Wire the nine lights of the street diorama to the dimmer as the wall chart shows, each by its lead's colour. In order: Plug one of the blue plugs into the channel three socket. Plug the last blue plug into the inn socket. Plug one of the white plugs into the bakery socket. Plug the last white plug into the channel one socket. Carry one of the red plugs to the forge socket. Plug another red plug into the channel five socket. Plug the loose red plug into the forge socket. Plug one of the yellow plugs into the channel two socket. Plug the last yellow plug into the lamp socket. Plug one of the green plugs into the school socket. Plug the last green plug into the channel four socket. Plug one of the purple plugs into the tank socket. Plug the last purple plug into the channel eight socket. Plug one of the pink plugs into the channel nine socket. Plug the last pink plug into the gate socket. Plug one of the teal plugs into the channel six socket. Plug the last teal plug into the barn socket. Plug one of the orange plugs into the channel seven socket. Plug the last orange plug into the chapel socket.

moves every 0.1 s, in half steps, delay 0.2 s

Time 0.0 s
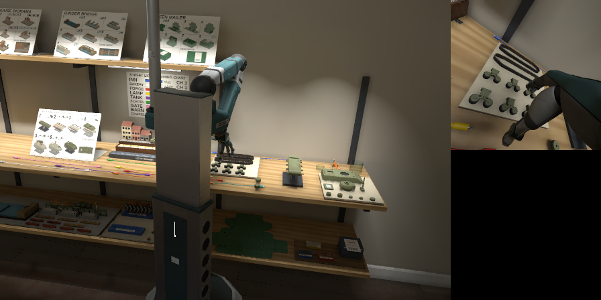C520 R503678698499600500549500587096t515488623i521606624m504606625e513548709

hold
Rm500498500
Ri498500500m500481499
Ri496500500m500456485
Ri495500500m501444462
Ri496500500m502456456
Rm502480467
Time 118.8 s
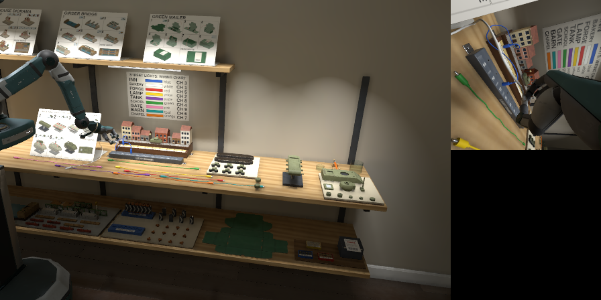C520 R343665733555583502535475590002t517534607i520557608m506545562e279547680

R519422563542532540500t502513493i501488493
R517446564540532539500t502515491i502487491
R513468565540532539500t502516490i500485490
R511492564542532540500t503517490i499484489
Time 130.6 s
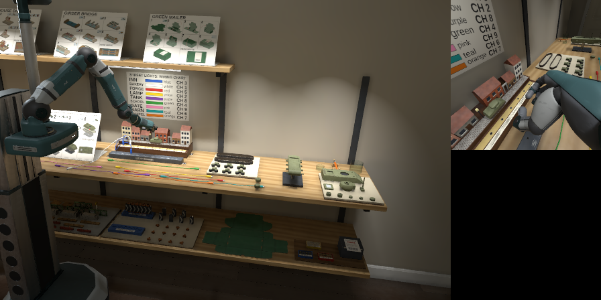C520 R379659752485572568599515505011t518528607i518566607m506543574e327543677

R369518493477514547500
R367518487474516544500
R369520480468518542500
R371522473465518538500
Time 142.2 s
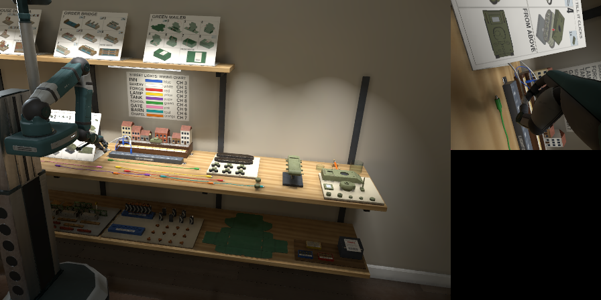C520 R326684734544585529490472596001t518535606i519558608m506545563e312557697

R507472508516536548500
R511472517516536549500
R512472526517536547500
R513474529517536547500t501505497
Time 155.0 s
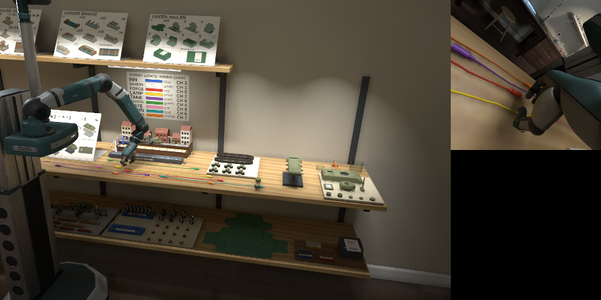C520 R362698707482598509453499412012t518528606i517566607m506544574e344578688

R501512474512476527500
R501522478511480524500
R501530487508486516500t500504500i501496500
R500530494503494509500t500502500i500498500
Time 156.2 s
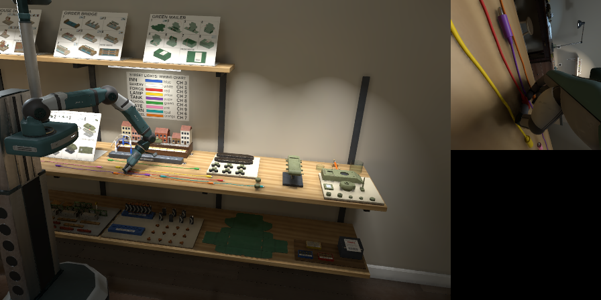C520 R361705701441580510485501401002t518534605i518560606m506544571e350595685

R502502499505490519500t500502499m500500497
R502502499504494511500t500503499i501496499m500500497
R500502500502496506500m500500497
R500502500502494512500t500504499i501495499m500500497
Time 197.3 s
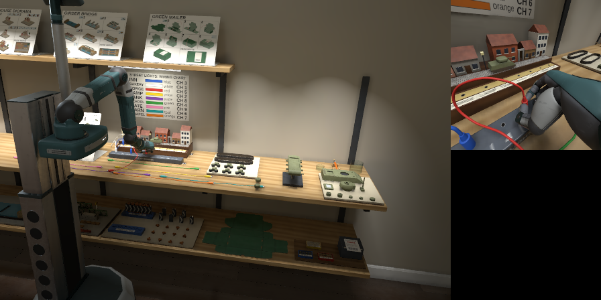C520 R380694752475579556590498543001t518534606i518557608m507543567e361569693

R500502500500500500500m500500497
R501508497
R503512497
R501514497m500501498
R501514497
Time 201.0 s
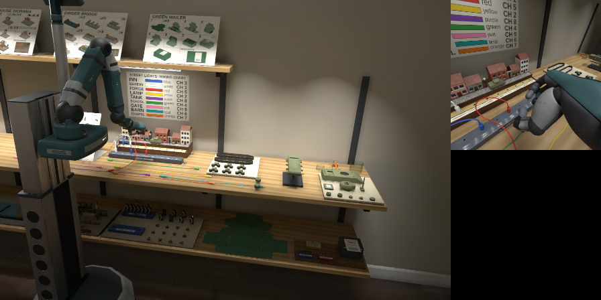C520 R373657726478579557592497540012t517528606i517566608m506543574e351532667

hold
R499500498499500503500
R492506496495504510500
R485512495491510521500
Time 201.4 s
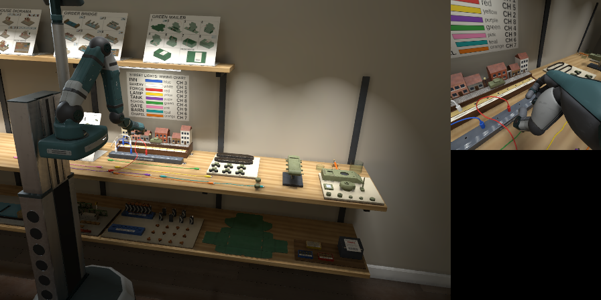C520 R373657726477579557592499539012t517528606i517566608m506543574e351531666

R476518492486516531500
R471522490480520539500
R465526485476526543500
R460528483472530545500
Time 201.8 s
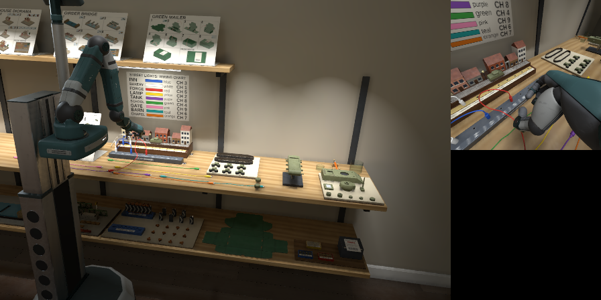C520 R368660724466578553594521528012t517528606i517566608m506543574e349530665

R459530481467534542500
R459532481463536539500
R459532481462538535500
R458530479460538530500
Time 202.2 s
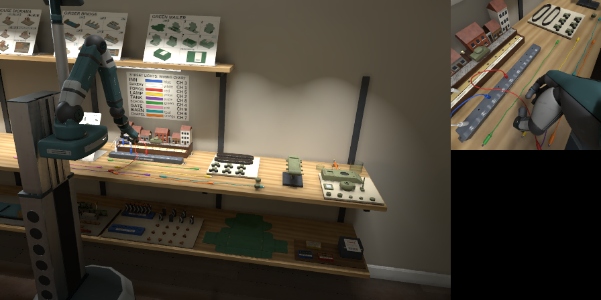C520 R358667720454576545585553497012t517528606i517566608m506543574e346530666

R457530477456540525500
R459532477455540521500
R459532477452540516500
R459532477450540508500
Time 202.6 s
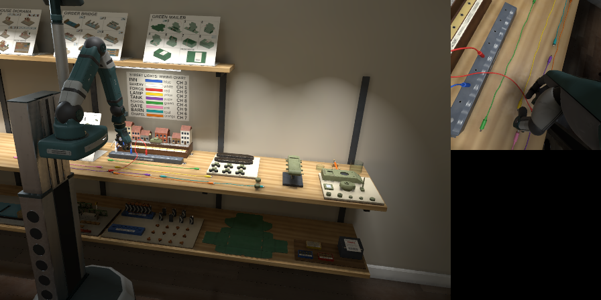C520 R349674715451580535566561455012t517528606i517566608m506543574e343534673

R459532477448538502500
R461534476447536496500
R463538475447534490500
R466542476448532485500
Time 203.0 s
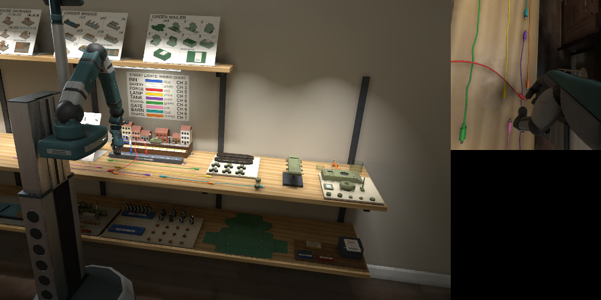C520 R340682709458590515544534417012t517528606i517566608m506543574e340543684

R469544480453526483500
R476548481464518483500
R487550488479510491500
R498546494492504496500
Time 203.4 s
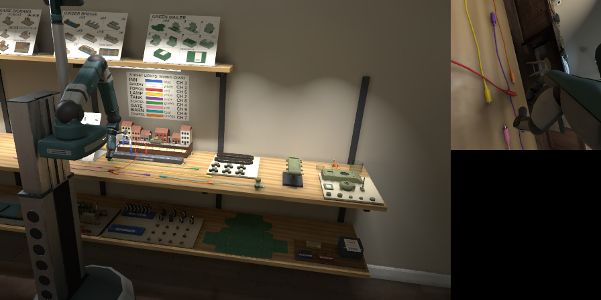C520 R334692704470595492530502405012t517528606i517566608m506543574e334558696

R502528499
hold
R500502500
R500500500
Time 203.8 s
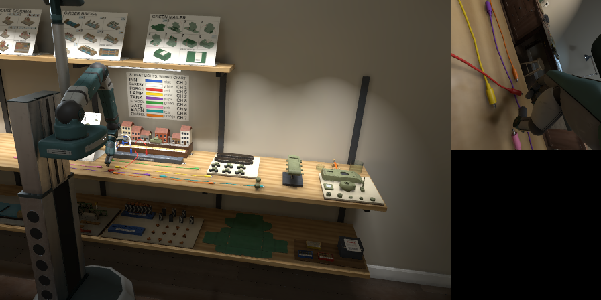C520 R334697703470595491529500404012t517528606i517566608m506543574e334565699

hold
hold
R512504487501502502500
R523512476500504504500
R527526475498506505500
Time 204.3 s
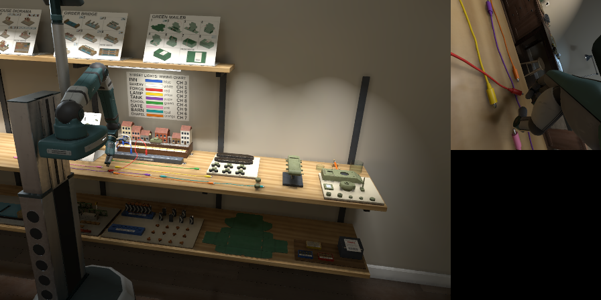C520 R334697703470595491529500404012t517528606i517566608m506543574e335565699

R520534480t500504500i500496500
R510534488501502502500t500502499i500498499m500500499
R502526495t500503500i500497500m500501500
Rt500501499i500498499
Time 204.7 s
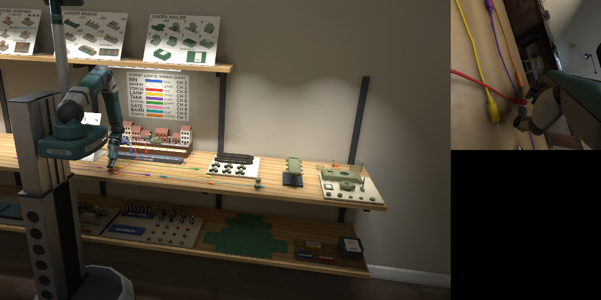C520 R339703698467594491526500403009t517529606i517565608m506543574e341570700

R498504501t500501500i500498500
hold
Rt500501500i500497500m500500497
Rt500502499i500497499
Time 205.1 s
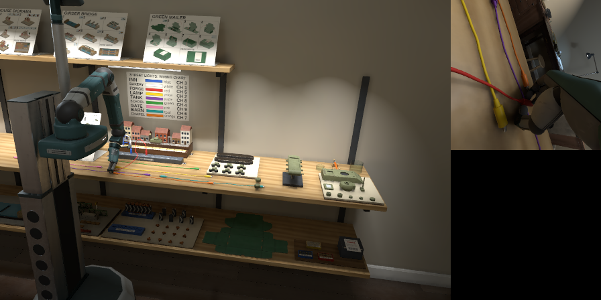C520 R339706698467594492526501403007t517531606i518563607m506544574e341571701

Rm500500497
Rt500501500i500499500m500500497
Ri500499500m500500497
hold
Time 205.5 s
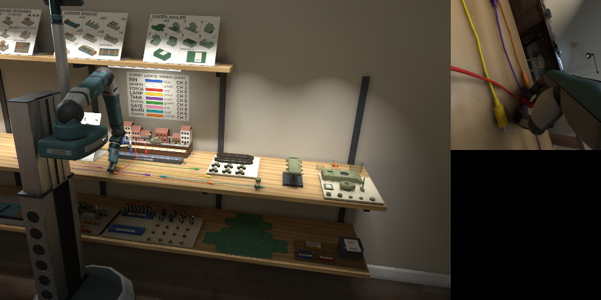C520 R339706698467594492526501403004t517533605i518560607m507544570e341571701

Rt500501500i500499500
Ri500499500
hold
Rt500501500
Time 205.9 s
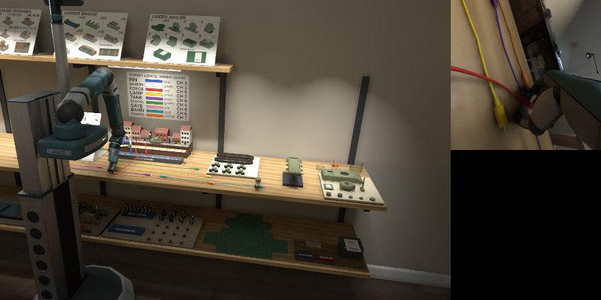C520 R339706698467594492526501403003t517533606i518560607m507544568e341571701

Ri500498500
R500492500t500502500
R500476500m500500499
R501470502504494505500t500503499i500498499
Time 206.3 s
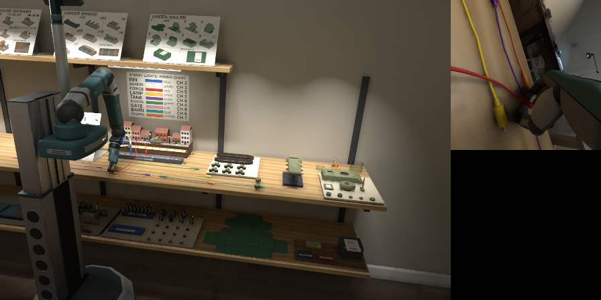C520 R339705698467594492526501403003t517533606i518559607m507544568e341571701

R502474506514484514500i500497499
R506482511523472521500i500498499m500500499
R507488514529462527500
R507492519533456526500
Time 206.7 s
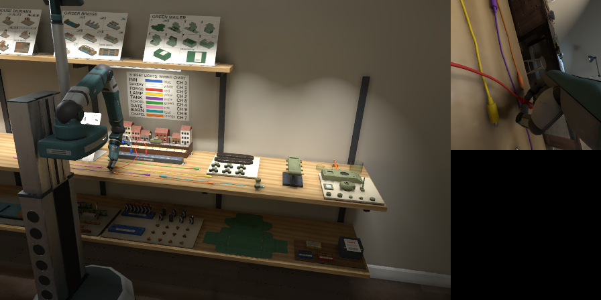C520 R339700699461592495533509406002t517534606i518559607m507544567e342563697

R506494521537452525500
R505496519536450521500
R505496519535448519500i500497499
R506496521533446515500
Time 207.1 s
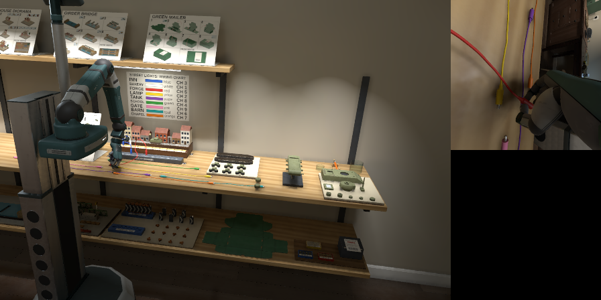C520 R340698704445583501557539427001t517535606i518559608m507544567e344557694

R503498520532444512500
R502498523531442508500t501503499m500501499
R502498523532442505500t501504498i501496498m500501498
R504498522530442502500
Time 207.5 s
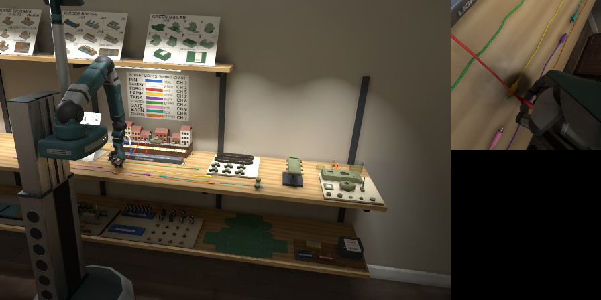C520 R341697708437577496574559467001t517534606i518558608m507544567e345554691

R503498520527442498500t500505498i501495497m500500498
R501496521526440497500m500500498
R499496520528440494500
R499496520526442490500i501495498
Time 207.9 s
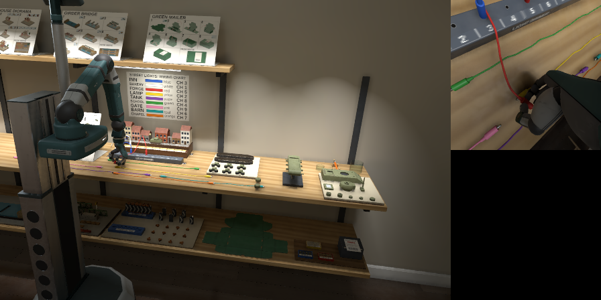C520 R342697713441579483577561520001t518535606i518558607m507545564e345552690

R499498520526442488500
R498498518524440485500
R498498518523440483500
R496496518523442481500
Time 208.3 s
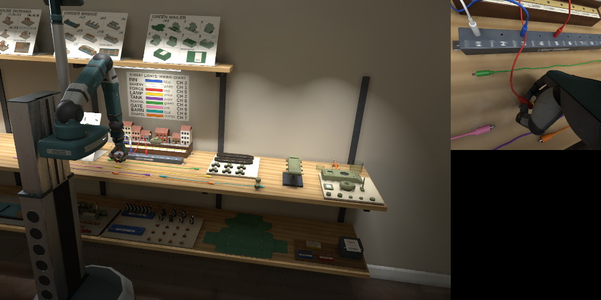C520 R342697717458588476563547562001t518535606i519558607m507545563e344551690

R496498518522444479500
R496498518521444477500
R495500517520444473500
R495502515521444471500
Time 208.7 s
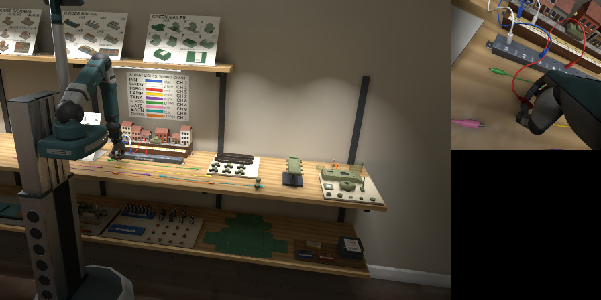C520 R343697720479595477540529587001t518535606i519558607m507545563e342552690

R497504514521446471500
R497506514520448469500
R497508516520450467500
R500516513518458468500
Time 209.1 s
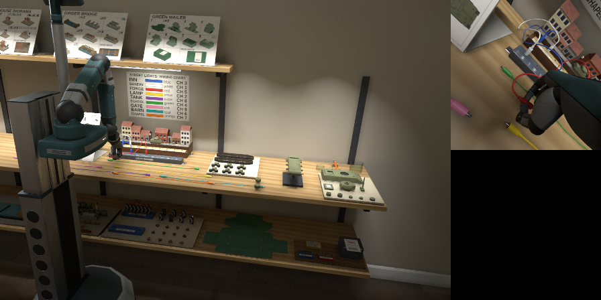C520 R343697725511599492501508600001t518535606i519558607m507545563e340555693

R506526511514470475500
R511534507509482484500t500503499i500496498
R513536506504494492500t500502500i500498499m500500501
R510526503m500500502
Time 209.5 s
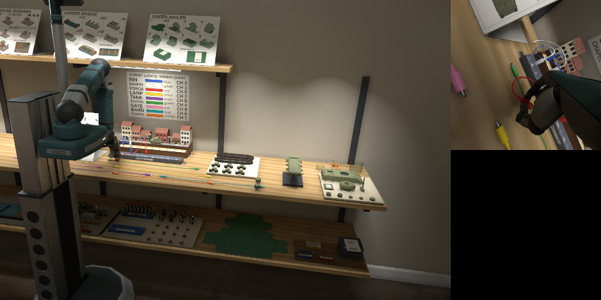C520 R345701728529596506479501598001t518535606i519558607m507545563e339563697

R504512500t500502499m500500503
R499502498501496497500t500501499i500499499m500500501
R499502498505488490500t500500499i500499500m500500498
R499502498508480482500t500498500i500502500m500500498
